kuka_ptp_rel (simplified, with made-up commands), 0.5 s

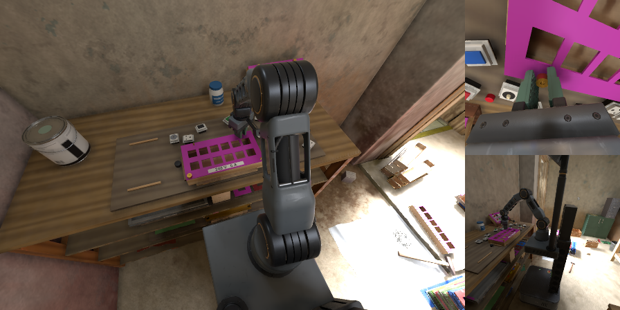R joints 6 31 103 0 45 145, 516 -48 76, 0 0 -100, -47 88 0, 18. Torso joints 510. Base. Camera 9 145 677, 55 -17 -82, -30 -96 0

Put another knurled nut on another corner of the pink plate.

PTP_REL {A1 -0.06, A2 -0.81, A3 -0.15, A4 -0.03, A5 0.94, A6 0.09}
GRIP(27.6)
